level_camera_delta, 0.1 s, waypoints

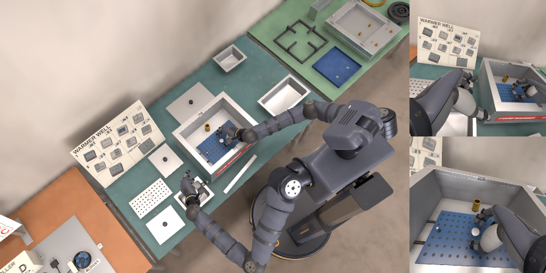R 8 1639 662, -38 91 -18, -44 -1 90, 43, tips 15 18 124, 24 76 126, 6 75 125, -10 40 66, -22 39 60. L -112 1524 431, 43 65 63, 82 0 -57, 58, tips 15 4 125, 15 -94 127, 6 -44 75, -10 -41 66, -21 -39 60. Base. Camera 1737, -5 92 38, 100 5 0

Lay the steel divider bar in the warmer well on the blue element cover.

R550430520500500500501t500500500i500500500m500500500r500500500l500500500 L590500490494503505473t500480500i500517499m500500500r500500500l499500500
